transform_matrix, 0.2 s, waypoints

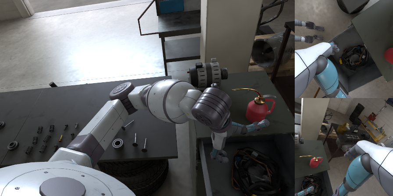R 679 -140 1523, 0 0 -100, 100 0 0, 119, tips 21 -14 152, 30 130 154, 6 130 155. L 610 -61 1199, 61 -61 -51, 36 -36 86, 119, tips 21 44 130, 30 -160 130, 6 -161 131. Camera 149 -193 1852, 43 59 -69, 71 -69 -15
right matrix: 0.000 1.000 0.001 0.679 1.000 0.000 0.002 -0.140 0.002 0.001 -1.000 1.523; gripper: 0.119; thumb: 0.021 -0.014 0.152; index: 0.030 0.130 0.154; middle: 0.006 0.130 0.155
left matrix: 0.709 0.361 0.606 0.610 0.705 -0.359 -0.611 -0.061 -0.003 0.861 -0.509 1.199; gripper: 0.119; thumb: 0.021 0.044 0.130; index: 0.030 -0.160 0.130; middle: 0.006 -0.161 0.131

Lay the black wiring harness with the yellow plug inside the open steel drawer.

right matrix: 0.000 1.000 0.000 0.679 1.000 0.000 0.001 -0.140 0.001 0.000 -1.000 1.522
left matrix: 0.710 0.359 0.606 0.610 0.705 -0.358 -0.613 -0.061 -0.003 0.862 -0.507 1.199; thumb: 0.020 0.044 0.131; index: 0.030 -0.159 0.131; middle: 0.006 -0.160 0.131
